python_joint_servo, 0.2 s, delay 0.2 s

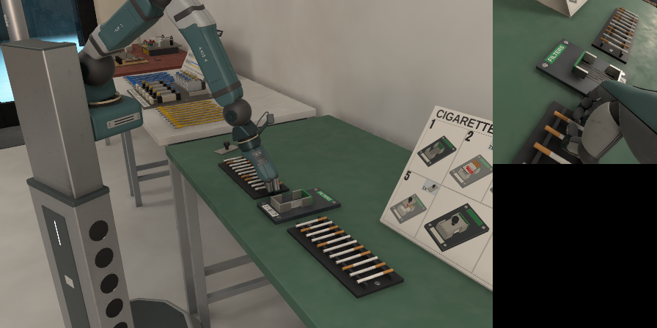R joints 73 47 109 3 51, 246 -488 15, 42 22 -88, -40 -83 -39, 3, tips 18 34 106, 18 61 107, 6 44 74. Torso joints 744. Base. Camera -686 -1253 590, 68 62 -38, 66 -75 -6
arm.servo_j([1.276, 0.825, 1.907, 0.059, 0.888])
arm.gripper.move(0.003)
arm.move_thumb(0.018, 0.034, 0.106)
arm.move_index(0.018, 0.061, 0.107)
arm.move_middle(0.006, 0.044, 0.074)
torso.move(0.744)
base.move(0.000, 0.000, 0.000)

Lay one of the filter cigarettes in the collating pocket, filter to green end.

arm.servo_j([1.277, 0.825, 1.908, 0.059, 0.887])
arm.gripper.move(0.000)
arm.move_thumb(0.018, 0.039, 0.106)
arm.move_index(0.018, 0.057, 0.107)
